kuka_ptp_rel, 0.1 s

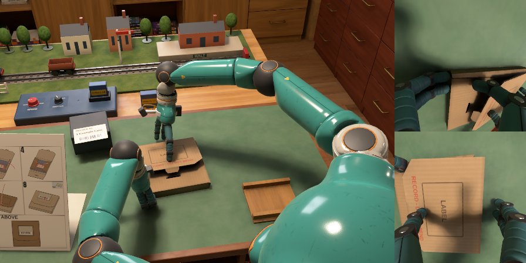R joints 102 57 -85 54 -65 79 -122, 629 -269 40, -7 25 -97, 74 -64 -22, 126, tips 0 -72 145, 12 70 147, -12 70 147. L joints 99 24 -69 68 -99 68 23, 573 -108 15, 10 -35 -93, 75 -59 30, 36, tips 0 28 128, 12 -25 131, -12 -26 131. Torso joints 413. Base. Camera 7 483 920, 42 -64 -65, -83 -55 0

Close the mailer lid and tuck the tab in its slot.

R: PTP_REL {A1 -0.10, A2 -1.61, A3 0.02, A4 -3.01, A5 0.59, A6 1.66, A7 -1.34}
R: GRIP(123.9)
R: SET_thumb({thumb_x 0.0, thumb_y 1.3, thumb_z 0.6})
L: PTP_REL {A1 0.00, A2 -0.02, A3 0.00, A4 -0.05, A5 0.01, A6 0.00, A7 -0.04}
L: GRIP(34.7)
